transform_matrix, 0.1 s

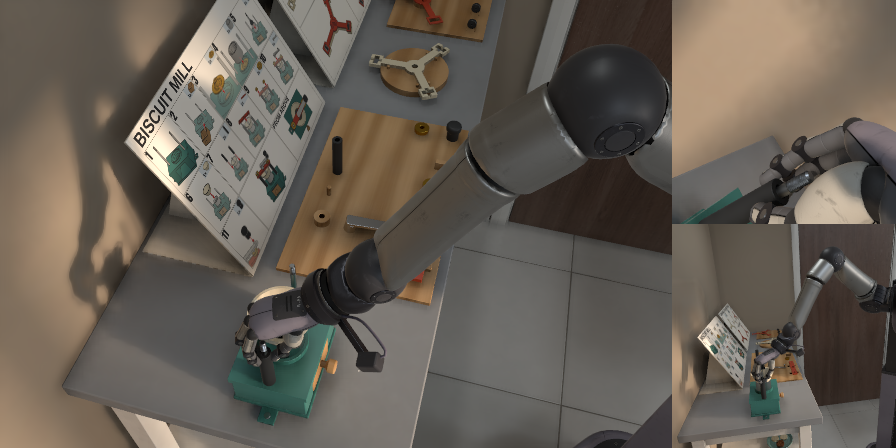R 546 -402 140, 21 -10 -97, 86 -45 23, 9, tips 12 27 104, 20 49 105, 4 48 105, -8 35 47. Base. Camera 668 -31 893, -32 -52 -79, -85 53 -1
matrix: 0.462 0.861 0.213 0.546 0.887 -0.452 -0.096 -0.402 0.014 0.234 -0.972 0.140; gripper: 0.009; thumb: 0.012 0.027 0.104; index: 0.020 0.049 0.105; middle: 0.004 0.048 0.105; ring: -0.008 0.035 0.047
base: 0.000 0.000 0.000

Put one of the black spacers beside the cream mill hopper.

matrix: 0.461 0.861 0.213 0.546 0.887 -0.452 -0.096 -0.402 0.014 0.233 -0.972 0.139; gripper: 0.013; thumb: 0.012 0.024 0.104; index: 0.020 0.052 0.105; middle: 0.004 0.051 0.105; ring: -0.008 0.036 0.047
